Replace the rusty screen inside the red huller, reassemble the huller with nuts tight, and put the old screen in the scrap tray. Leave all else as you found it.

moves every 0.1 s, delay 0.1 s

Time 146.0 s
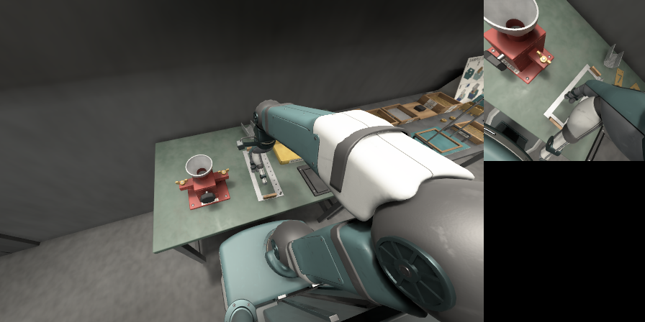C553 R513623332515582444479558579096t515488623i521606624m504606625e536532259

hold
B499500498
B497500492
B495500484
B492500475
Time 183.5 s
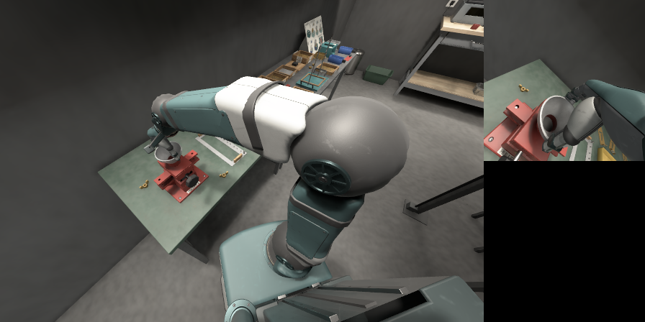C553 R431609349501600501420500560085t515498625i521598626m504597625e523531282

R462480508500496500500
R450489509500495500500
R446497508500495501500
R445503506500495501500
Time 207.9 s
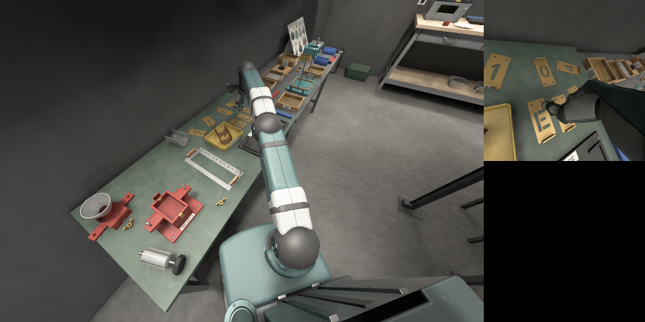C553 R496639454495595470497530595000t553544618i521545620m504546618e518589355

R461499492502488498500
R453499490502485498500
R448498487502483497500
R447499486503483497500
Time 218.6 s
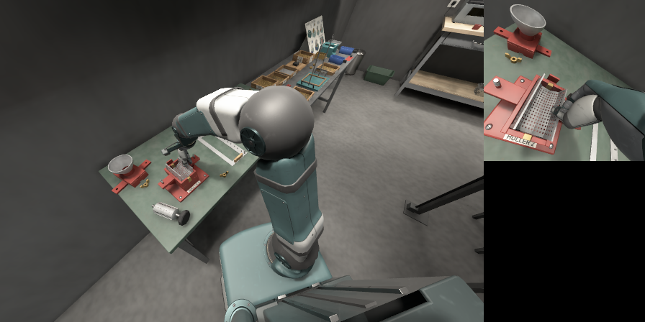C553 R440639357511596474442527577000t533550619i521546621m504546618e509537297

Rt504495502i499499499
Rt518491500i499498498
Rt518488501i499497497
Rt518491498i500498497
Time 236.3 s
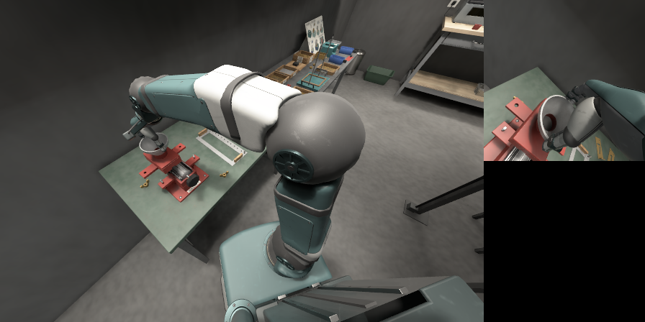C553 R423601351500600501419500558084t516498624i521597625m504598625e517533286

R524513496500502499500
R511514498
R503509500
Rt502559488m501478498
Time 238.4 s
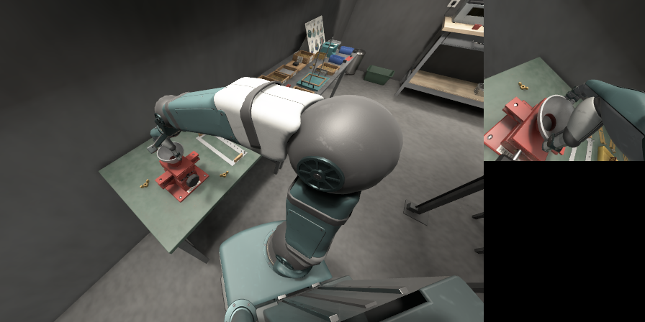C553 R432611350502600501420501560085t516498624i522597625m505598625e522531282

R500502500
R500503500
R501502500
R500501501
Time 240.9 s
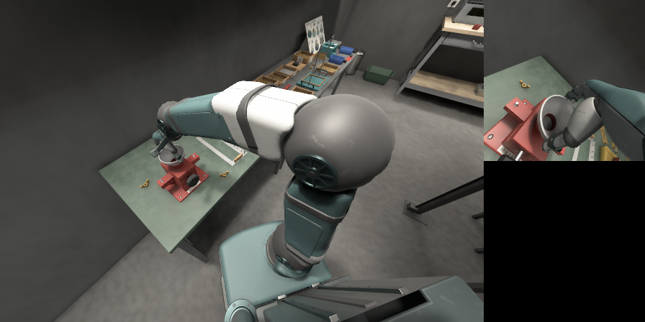C553 R432615350502600501420501560086t516498624i522598625m505598625e521532283

R501501500t499496500i499505500m500505500
Rt499494499i499505499m500506500
Rm499504500
Ri500499500m499501500
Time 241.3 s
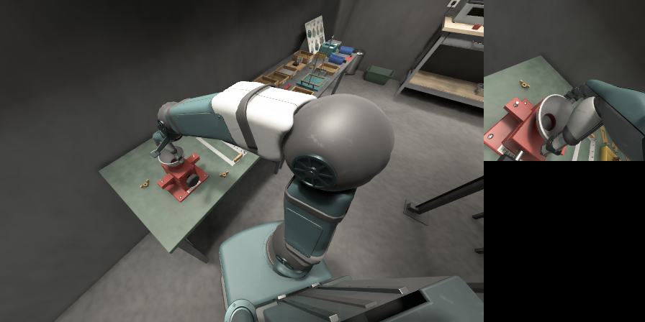C553 R432615350502600501420501560096t516492624i521605625m505603625e521532283

Rt500499500i500501500
Ri500502499
R501499500
R500495500i500502499
R500490500
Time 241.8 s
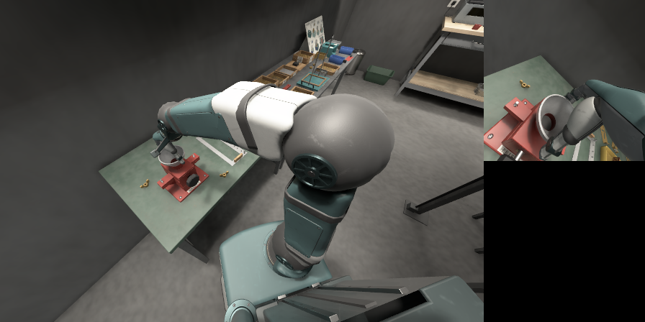C553 R432615350502600501420501560096t515489623i521602625m504605625e521532283

R500485500i500504499
R500483500i500504499
R500488500i500503499
hold
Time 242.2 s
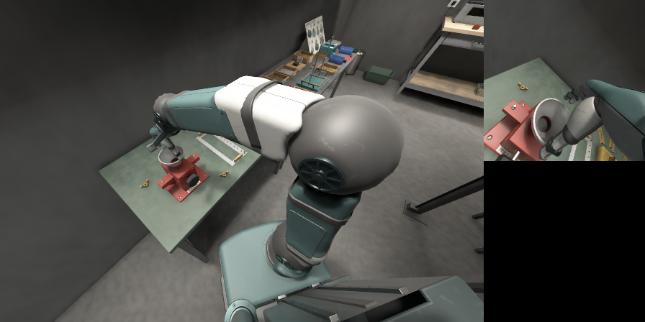C553 R432609350502600501420501560096t515490623i521604625m504605625e522531282

hold
hold
hold
R498490500t500509501i500493501m500494500
R494480500500499500500t500515501i500486501m500488500
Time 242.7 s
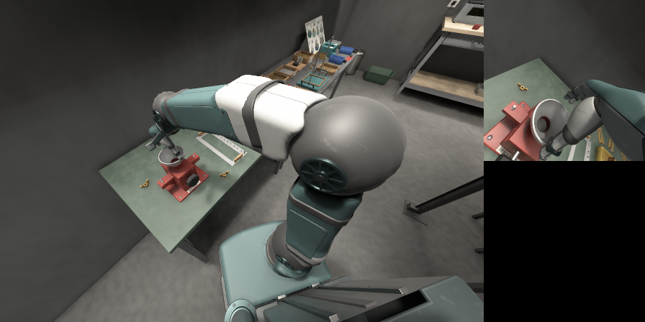C553 R432609350502600501420501560096t515489623i521604625m504605625e523531282

R482480499500498500500t500514500i500487500m500488500
R469489498500496500500t500511500i500490500m500488500
R458502496500495501500t499512500i500490500m500488500
R454513494500494501500t499514500i500489500m500488500
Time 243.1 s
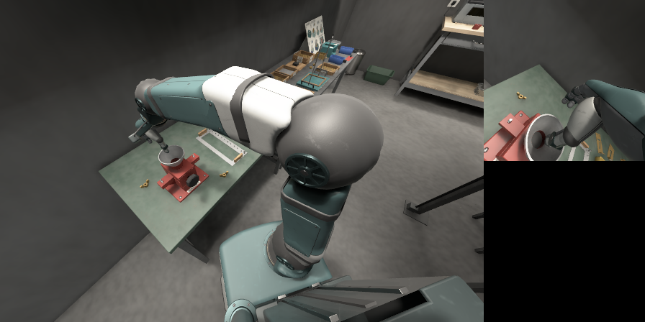C553 R423602350502600501418501557067t516507624i521588626m504589625e519532284

R455523492500494501500t500512500i500489500m500488500
R458531491499495501500t500510500i500489500m500488500
R463537490499496501500t500509500i500488500m500488500
R467540490500496501500t500503499i500496499m500499499
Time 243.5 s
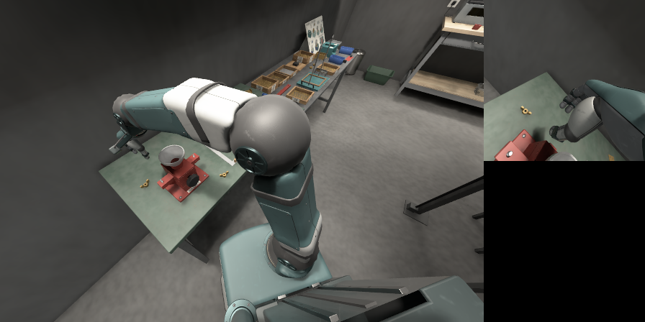C553 R405612347501600500414501551038t515521625i521573626m504574625e506536291

R472544491500497501500t502521494i500485496m500493498
R476546492500497501500t501504499i500495499m500498500
R480546493t502520494i500485496m500491498
R485544494500498501500t499493503i500505502m500499501
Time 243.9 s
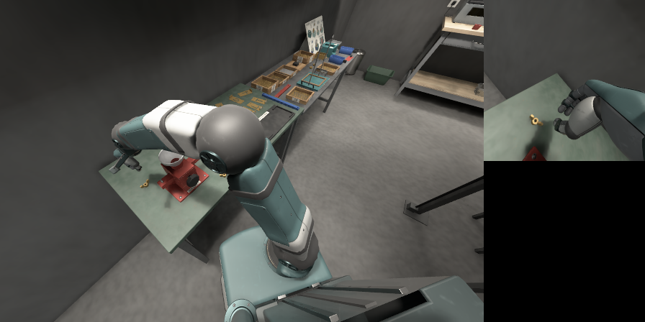C553 R394631344501600500411501546016t516534622i521562624m504568624e494542295

R490536496t500506499i500497500m500497500
R493525497t499488504i500508503m500502502
R496513498t499492502i500505501
hold
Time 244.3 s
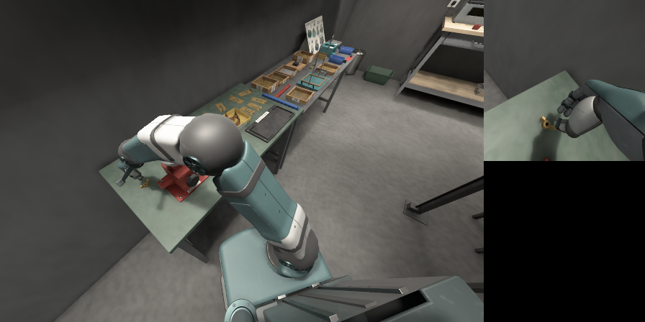C553 R389645342500600500411501545016t516533624i521563625m504565625e486548298

hold
Rt500499500
R500501500
R501508500
R501517500
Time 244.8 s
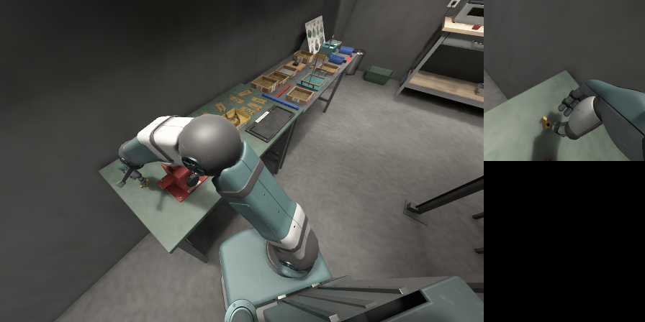C553 R389645342500600500411500545024t515528625i521566625m504566626e485548298

R501524500
R501526500
R501523500
R500516500
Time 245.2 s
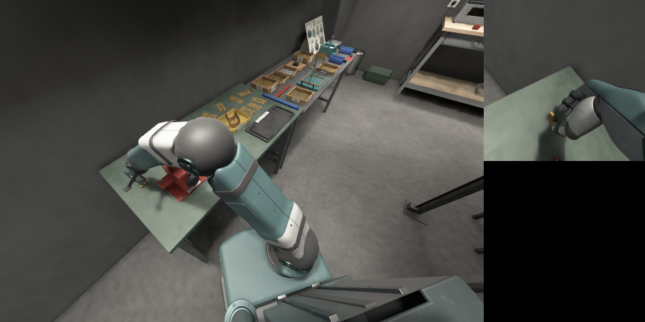C553 R390654342500600500411500545024t515528624i521566625m504566626e482551300

R500508500
hold
hold
R500500500t500505500i500495500m500494500
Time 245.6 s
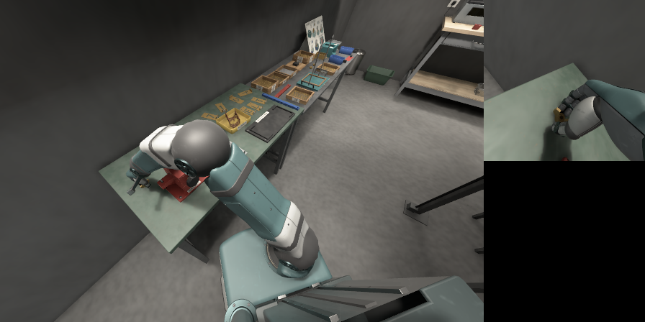C553 R390658342500600500411500545024t515528624i521566625m504566626e480553301

R500501500
R500501500t500505500i500495500m500494500
Rt500505500i500495500m500494500
Rt500505500i500495500
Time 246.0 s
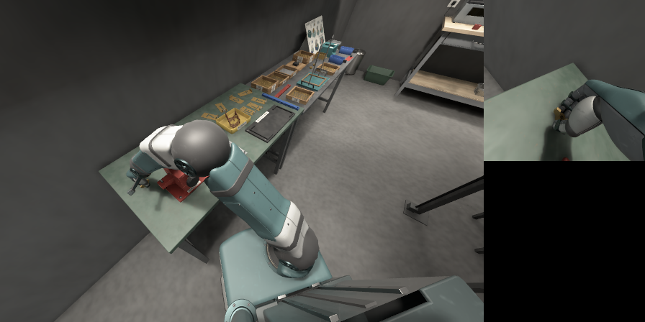C553 R390659342500600500411500545015t515532625i521562625m504561626e480553301

Rt500503499i500498499m500498499
Rt501511496i500495498m501497498
Rt502518493i499491496m501494496
Rt501515495i499492497m500494497
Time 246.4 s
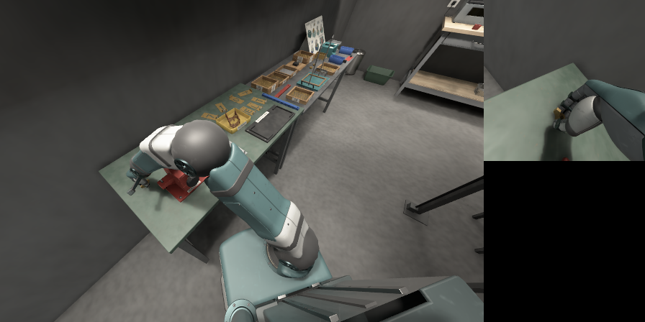C553 R390659342500600500411500545010t515534624i521559625m504559626e480553301

R500499500t501512496i499493497
R500496499i500493498
R499490497500499500500
R500483494
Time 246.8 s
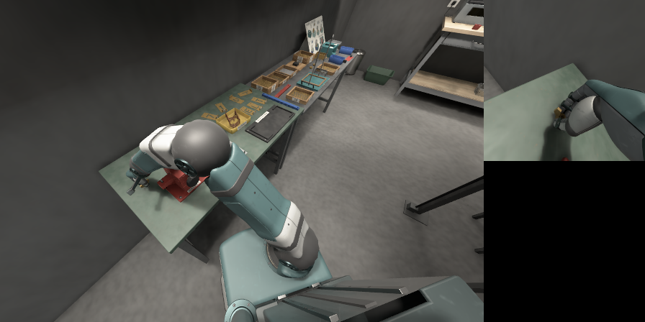C553 R390658342500600500411500545009t516535624i521559625m503559625e480553301

R503474487500498500500
R509467480500497500500
R519462479
R528461483t500512496
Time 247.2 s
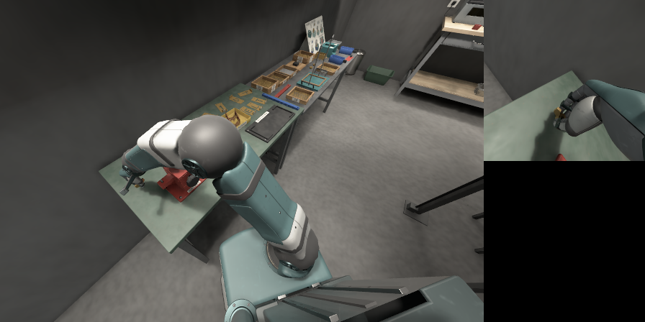C553 R391648337500600500410500543009t516535624i521559625m503559625e486547297

R536463488500501500500t500514495i499491496
R539465492500502500500t501516494i499490496m501493497
R541467498499503499500t501517494i499490496m501492497
R539471503499504499500
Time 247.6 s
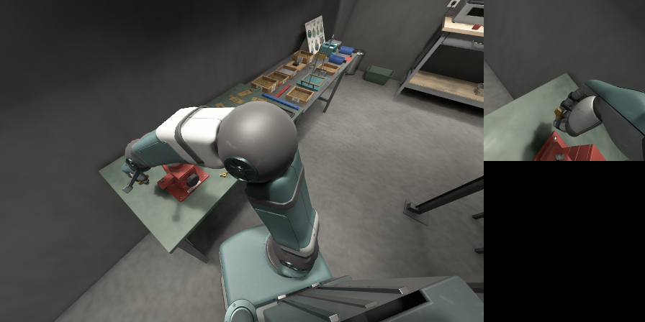C553 R407631331499600500410499544009t515535624i521558625m504559625e502537289

R532478506500504499500
R523484507500504499500
R512492505t501514495i500492497m501493497
Rt500511496i500494498m501494497
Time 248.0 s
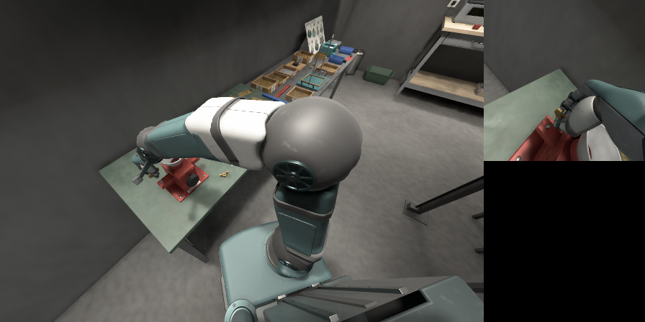C553 R418622333500600500413500549009t515535624i521558625m504559626e515533284

R501500501
hold
hold
hold
R500511501
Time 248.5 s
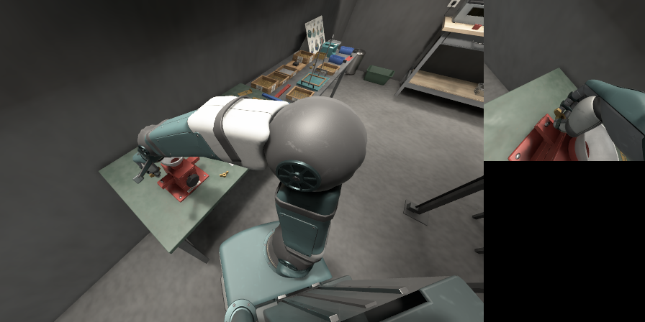C553 R419622333500600500413500549010t515534624i521558625m504559625e516533284

R500522501
R500525501
R500519500
R501515500
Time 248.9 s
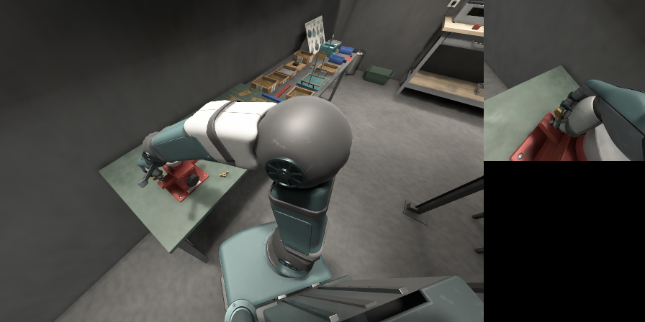C553 R419628334501600500413501549010t515534624i521558625m504559625e513533285

R500512500
R500508500
Rt501514496i499493498
Rt502516495i499492497m500493497
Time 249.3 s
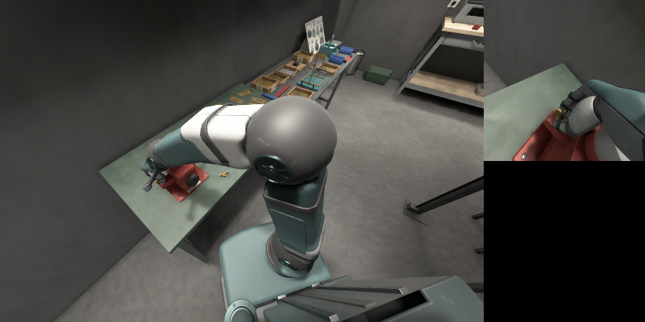C553 R419634334500600500413500549010t515534624i521558625m504559625e511534287

Rt501518494i499490497m500492497
Rt501513495i499493497m500494497
Rt500504499i500498499m500498499
R500501501t500499500i500501500m500501500
Rt500497500i500503500m501503500
Rt500495500i500505500m501505500
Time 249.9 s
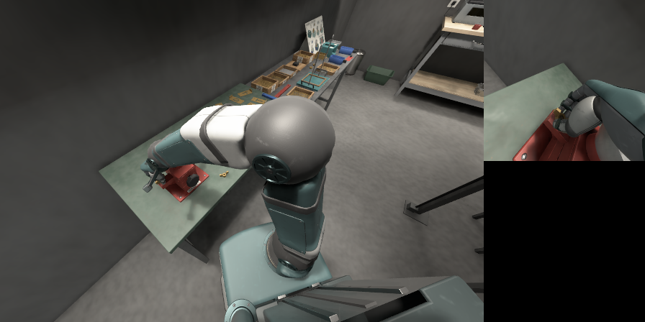C553 R419635334500600500413500549012t516533624i521559625m504560625e510534287

R499499499502497500500t499483500i500518500m500518500
R498498498505492499500t499481500i500518501m500518500
R497498496507489498500t500487500
R496498496508487498500t500495500m500505500
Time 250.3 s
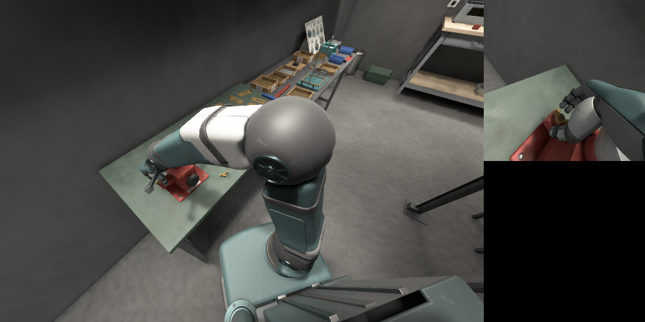C553 R418634333501600505409499542046t515516624i521577625m504577625e510534287

R496498496509487498500
R496498496509486498500
R496498496509487498500
R496498495509487498500
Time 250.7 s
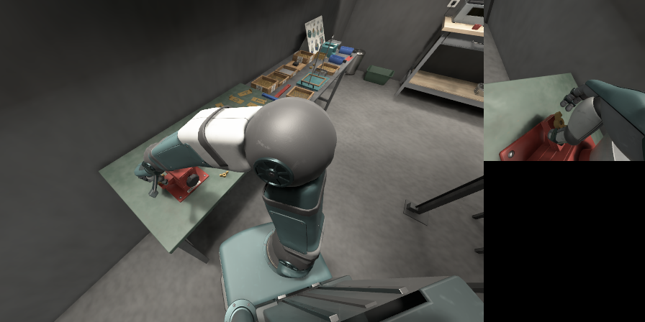C553 R417634332502598518403498524051t515514624i521579626m504579625e510534286

R496498495509487497500
R497498496509487497500
R497498497508489498500
R496499496506492499500
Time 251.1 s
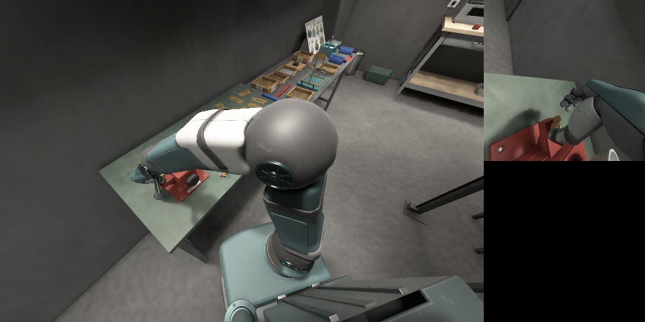C553 R415633331502595530400499507051t515514624i521579626m504579625e510534285

R488499492503494500500
R479500491501495500500
R476501499
R477500512500501500500
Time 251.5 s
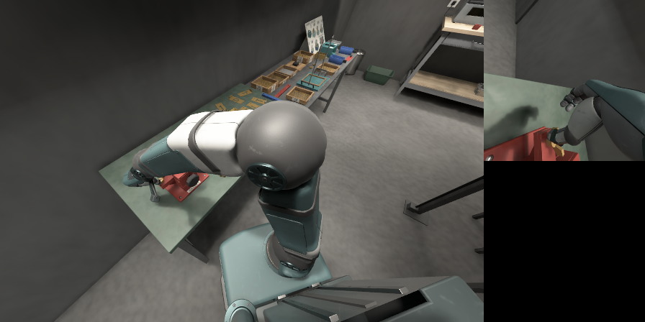C553 R409632329499594535400500497053t515511625i521579626m504579625e508535285

R488500526500504500500t500504500
R503500533500506501500t498505500
R521500525500507501500t497503500
R532500510500505500500t496501500
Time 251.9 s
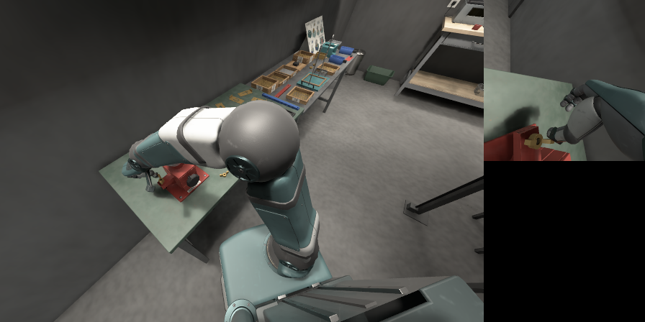C553 R407633339501594535400500503048t517516625i521579626m504579625e503537289

R531500490500501500500t497498500
R522501474500497500500
R504500466500493500500t500496500
R488500468500492499500t502496500
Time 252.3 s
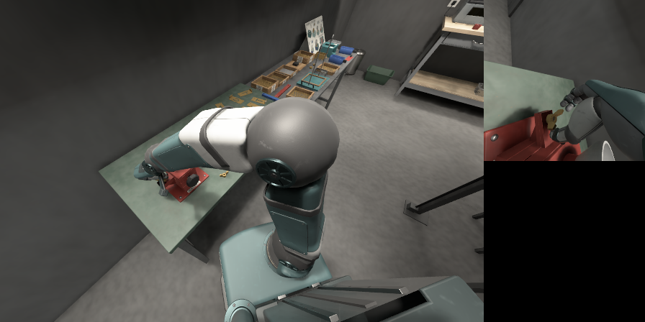C553 R417633334501594535400500503049t512516624i521579626m504579625e511534286

R473500482500494500500
R466501498500497500500t503500500
R471501516500501500500t503502500
R484501530500505500500t502504500
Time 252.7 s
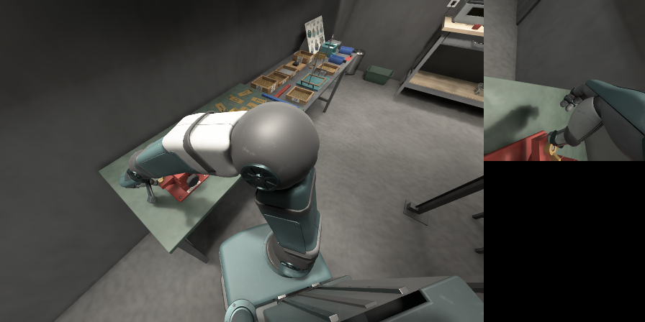C553 R406633329499594535400500496055t515510624i521579626m504579625e506535286

R504500533500507501500t500505500
R520500528500507501500t498504500
R531499511500505500500t497502500
R533500494t496500500
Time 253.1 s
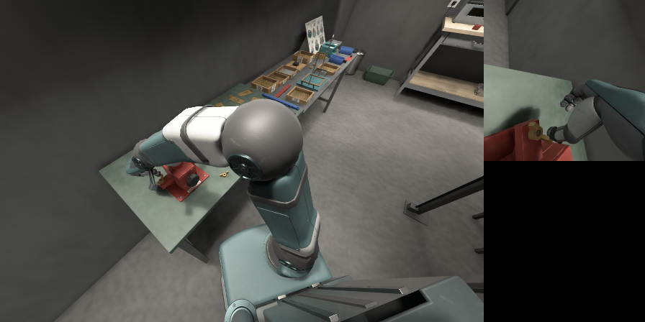C553 R409633341502594535400500505047t517517624i521579626m504579625e504537289

R523501476500497500500t497497500
R509501466500494500500
R489500468500492500500t501496500
R474500478500493500500t502498500
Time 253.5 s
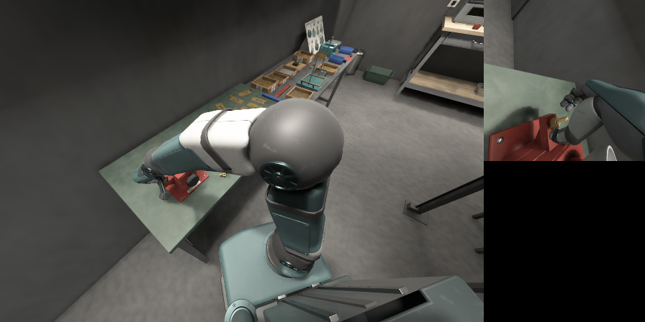C553 R417633332501594535400500502049t512515624i521579626m504579625e511534285

R467501496t503500500
R470501513500500500500t503502500
R483500528500504500500t502504500
R499500535500507500500
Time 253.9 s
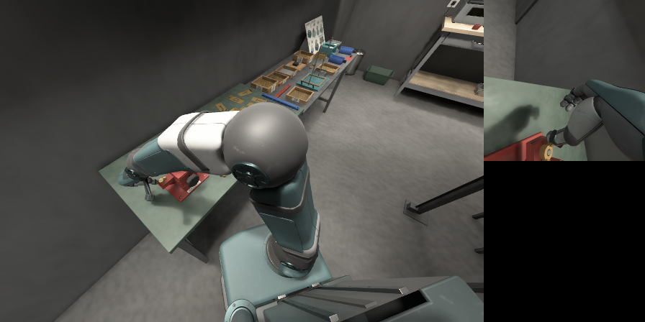C553 R405633331499594535400500497054t517511624i521579626m504579625e504536287

R518500528500507501500t498504500
R530500515500506501500
R533499495500502500500
R527500479500498499500t498498500
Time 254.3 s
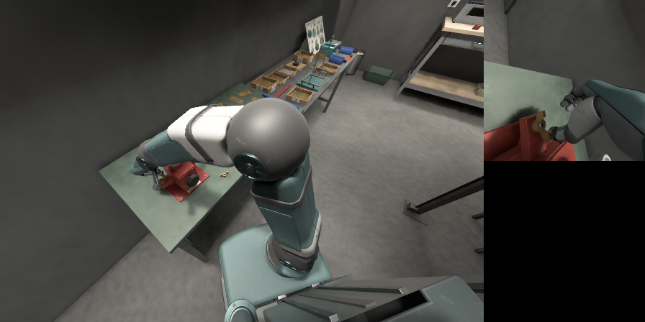C553 R412633340502594535400500506047t516518624i521579626m504579625e505536289

R510501468500494500500t499497500
R493501467500493500500t501496500
R477501478500494500500
R470500492500496500500
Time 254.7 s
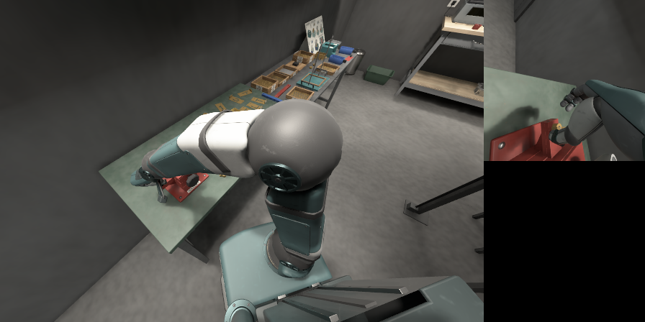C553 R414633328499594535400500498052t513513624i521579626m504579625e511534284

R475500505500499500500t502502500
R484500513500501500500
R492500515500502500500t501506500
R496500513500502501500t498508500
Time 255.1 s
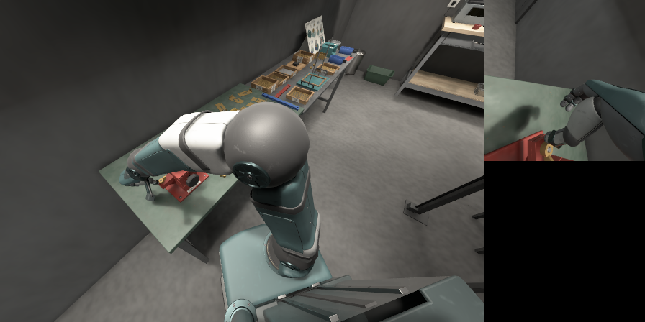C553 R406633331500594535400501497057t520508624i521579626m504579625e504536287

R499501508t494509500
R501501504t490510500
R500502504500500500500t488510499
R499502506t486509499
